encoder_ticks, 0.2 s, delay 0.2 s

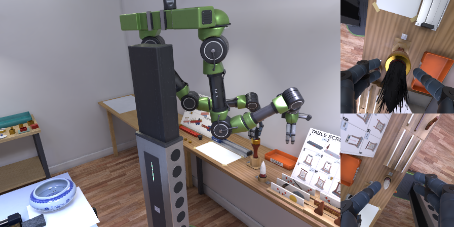R joints 57 -2 123 -138 108 -63, 329 -475 1114, 0 0 -100, -91 -41 0, 56, tips 0 -37 146, 12 36 146, -12 36 146. L joints -54 25 71 -29 -75 -123, 448 -213 1009, -8 0 -100, 100 1 -8, 56, tips 0 37 145, 12 -37 146, -12 -36 146. Torso joints 827. Base. Camera -896 -1037 1735, 61 72 -34, 74 -66 -9
2698,2022,3453,477,3278,1333,56,0,-37,146,12,36,146,-12,36,146,1434,2328,2852,1716,1195,649,56,0,37,145,12,-37,146,-12,-36,146,827,0,0,2048

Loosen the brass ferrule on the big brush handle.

2698,2022,3453,477,3278,1333,56,0,-37,145,12,36,146,-12,36,146,1434,2327,2810,1714,1243,658,44,0,32,145,12,-26,147,-12,-26,146,827,0,0,2048
